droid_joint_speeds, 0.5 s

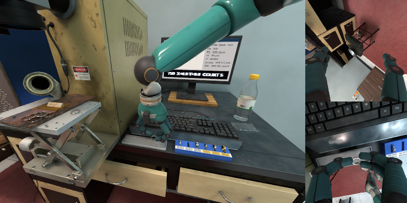R joints 90 59 -103 104 75 -63 -144, 454 -244 780, 8 -13 -99, -84 -54 1, 13, tips 0 -16 129, 12 14 130, -12 16 131. L joints -48 18 -7 98 -14 19 -10, 94 322 613, 82 -8 -57, -41 61 -68, 126, tips 0 75 145, 12 -74 147, -12 -74 147. Torso joints 469. Base. Head -34 23. Camera 184 -52 1056, 76 -52 -39, -57 -82 0

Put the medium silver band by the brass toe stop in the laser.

[0.20, 0.02, 0.03, 0.37, -0.14, -0.24, 0.27, 0.92, 0.000, 0.000, 0.000, 0.000, 0.000, 0.000, 0.000, 0.000, 0.000, 0.00, 0.00, 0.00, 0.00, 0.00, 0.00, 0.00, 0.00, 0.000, 0.000, 0.000, 0.000, 0.000, 0.000, 0.000, 0.000, 0.000, 0.000, 0.000, 0.000, 0.000, 0.00, 0.00]
